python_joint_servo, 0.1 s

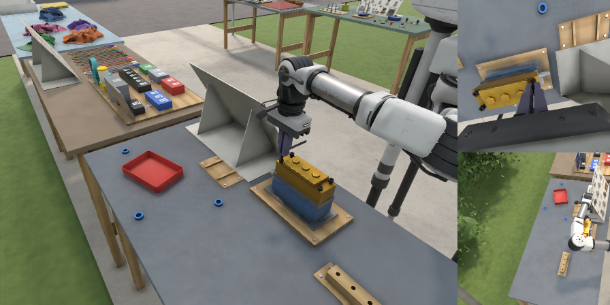R joints -24 106 80 120 72 89 -97, 556 -257 163, 1 -2 -100, -1 -100 2, 5. Torso joints 609. Base. Camera 1080 206 639, -48 -66 -58, -81 59 0
arm.servo_j([-0.419, 1.856, 1.404, 2.097, 1.254, 1.551, -1.693])
arm.gripper.move(0.005)
torso.move(0.609)
base.move(0.000, 0.000, 0.000)

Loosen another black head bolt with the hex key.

arm.servo_j([-0.415, 1.856, 1.406, 2.093, 1.252, 1.554, -1.691])
arm.gripper.move(0.016)
